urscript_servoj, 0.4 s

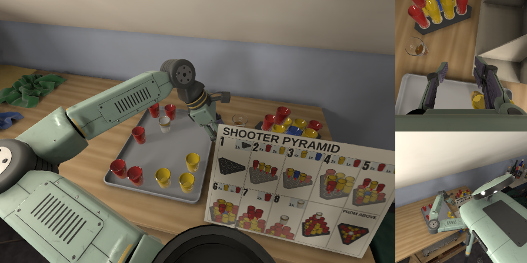R joints -81 95 81 119 59 72 46, 636 19 139, 8 -53 -84, -99 -13 0, 57. Torso joints 616. Base. Head 12 48. Camera 233 16 584, 66 14 -74, 21 -98 0
servoj([-1.4081, 1.6513, 1.4203, 2.0795, 1.0346, 1.2514, 0.8004])
rq_move(134)
set_torso([0.616])
set_base([0.000, 0.000, 0.0000])
set_head([0.2097, 0.8362])

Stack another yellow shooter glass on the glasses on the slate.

servoj([-1.5813, 1.5993, 1.4217, 2.1017, 1.0104, 1.4095, 1.0383])
